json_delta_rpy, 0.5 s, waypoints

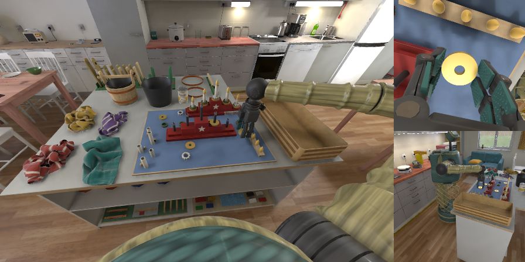R 544 -439 99, 1 0 -100, -97 24 -1, 52. Base. Head -20 43. Camera 127 -30 593, 69 -25 -68, -34 -94 0

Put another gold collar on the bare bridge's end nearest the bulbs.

{"arm": {"position": {"x": 92.2, "y": 30.1, "z": 42.1}, "rotation": {"roll": -0.1, "pitch": 0.1, "yaw": 0.0}, "grip": 0.45}, "base": {"forward": -0.2, "left": 0.0, "turn_left": 0.0}}
